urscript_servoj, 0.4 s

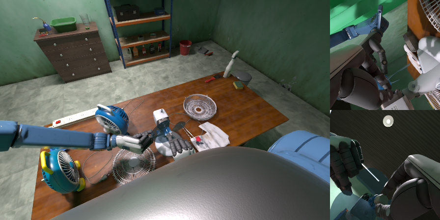R joints -29 31 -30 105 34 68 -44, 449 -213 229, 100 -3 1, 0 22 98, 11, tips 21 44 177, 22 89 178, 10 64 89, -14 61 80, -31 59 73. L joints 83 23 -138 99 -137 -39 110, 524 -127 216, 38 -91 -18, 92 37 8, 0, tips 21 -55 176, 24 -73 178, 9 -62 97, -14 -58 86, -30 -57 78. Torso joints 566. Camera 125 -33 915, 58 -27 -77, -42 -91 0
servoj([-0.5004, 0.5332, -0.5261, 1.8260, 0.6000, 1.1833, -0.7745]) # right
rq_move(234) # right
set_thumb([0.021, 0.044, 0.177]) # right
set_index([0.022, 0.089, 0.178]) # right
set_middle([0.010, 0.064, 0.089]) # right
set_ring([-0.014, 0.061, 0.080]) # right
set_little([-0.031, 0.059, 0.073]) # right
servoj([1.4441, 0.4043, -2.4103, 1.7316, -2.3899, -0.6857, 1.9145]) # left
rq_move(255) # left
set_thumb([0.021, -0.055, 0.176]) # left
set_index([0.024, -0.073, 0.178]) # left
set_middle([0.009, -0.062, 0.097]) # left
set_ring([-0.014, -0.058, 0.086]) # left
set_little([-0.030, -0.057, 0.078]) # left
set_torso([0.566])

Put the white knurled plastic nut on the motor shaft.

servoj([-0.4942, 0.4940, -0.5324, 1.8141, 0.6482, 1.2201, -0.7068]) # right
rq_move(255) # right
set_thumb([0.023, 0.053, 0.174]) # right
set_index([0.023, 0.080, 0.176]) # right
set_middle([0.009, 0.064, 0.090]) # right
set_ring([-0.014, 0.061, 0.079]) # right
set_little([-0.031, 0.060, 0.072]) # right
servoj([1.4437, 0.4038, -2.4102, 1.7306, -2.3900, -0.6865, 1.9148]) # left
set_thumb([0.021, -0.058, 0.175]) # left
set_index([0.024, -0.071, 0.177]) # left
set_ring([-0.015, -0.058, 0.086]) # left
